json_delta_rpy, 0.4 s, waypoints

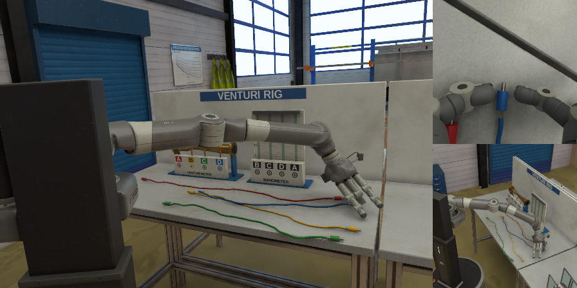R 249 -848 12, -21 -45 -87, -98 10 19, 22, tips 0 -24 157, 30 109 170, 0 21 160, -30 108 170. Base. Camera -824 -316 479, 98 -4 -20, -5 -100 -6

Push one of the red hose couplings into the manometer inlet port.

{"arm": {"position": {"x": 1.6, "y": 1.8, "z": 7.7}, "grip": 0.18, "thumb": {"thumb_x": 0.0, "thumb_y": -2.0, "thumb_z": 0.9}, "index": {"index_x": 0.0, "index_y": 14.3, "index_z": -10.6}, "middle": {"middle_x": 0.0, "middle_y": 3.0, "middle_z": -0.2}, "ring": {"ring_x": 0.0, "ring_y": 15.6, "ring_z": -12.5}}}
